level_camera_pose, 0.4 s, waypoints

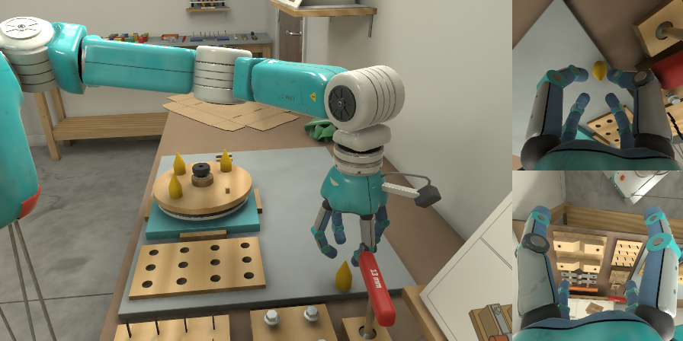R -278 105 141, 0 100 0, 54 0 84, 126, tips 0 -73 123, 72 0 123, 0 72 123, -72 0 123. L 122 345 445, 0 100 0, 25 0 -97, 35, tips 0 24 123, 24 0 123, 0 -24 123, -24 0 123. Base. Camera 425, -1 45 89, 100 2 0
R431526285500600500554500584126t500500500i500500500m500500500r500500500 L531586361500600500525500403035t500500500i500500500m500500500r500500500 B500500500

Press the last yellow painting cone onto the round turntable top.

R430526285500600500554500584126 L530595361500600500525500403036
